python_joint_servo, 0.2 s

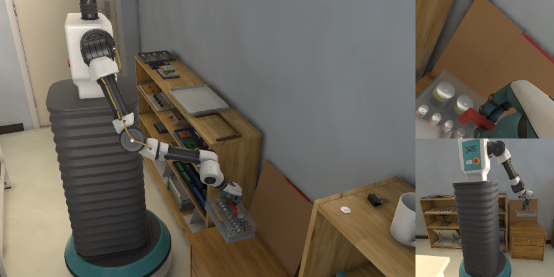R joints 12 25 64 43 -44 -30, 471 -414 701, 0 0 -100, 98 18 0, 1, tips 15 38 124, 22 56 125, 6 53 125, -10 43 56, -22 42 51. Torso joints 405. Base. Camera 48 -1570 1723, 23 83 -50, 97 -25 3
arm.servo_j([0.214, 0.432, 1.112, 0.748, -0.770, -0.528])
arm.gripper.move(0.001)
arm.move_thumb(0.015, 0.038, 0.124)
arm.move_index(0.022, 0.056, 0.125)
arm.move_middle(0.006, 0.053, 0.125)
arm.move_ring(-0.010, 0.043, 0.056)
arm.move_little(-0.022, 0.042, 0.051)
torso.move(0.405)
base.move(0.000, 0.000, 0.000)

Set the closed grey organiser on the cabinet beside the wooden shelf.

arm.servo_j([0.208, 0.434, 1.122, 0.748, -0.770, -0.523])
arm.gripper.move(0.000)
arm.move_thumb(0.020, 0.059, 0.115)
arm.move_index(0.020, 0.042, 0.119)
arm.move_middle(0.005, 0.043, 0.119)
arm.move_ring(-0.010, 0.042, 0.056)
arm.move_little(-0.021, 0.041, 0.052)
